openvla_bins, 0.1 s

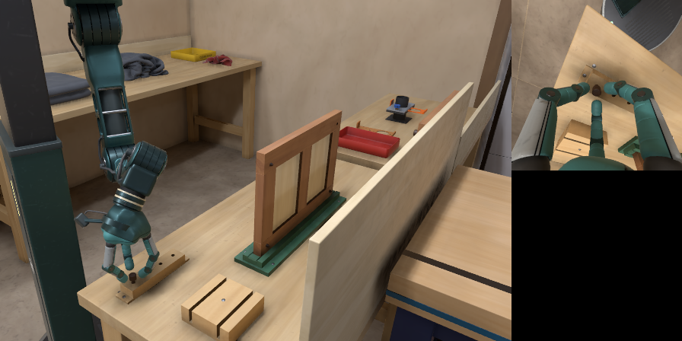R -264 213 898, -3 90 43, 56 -35 75, 27, tips 0 -22 152, 19 11 152, -19 11 153. Base. Camera 1422, 3 -90 -43

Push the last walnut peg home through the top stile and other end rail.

128 128 128 128 128 128 48 128 128 128 128 128 128 128 128 128 128 128 128
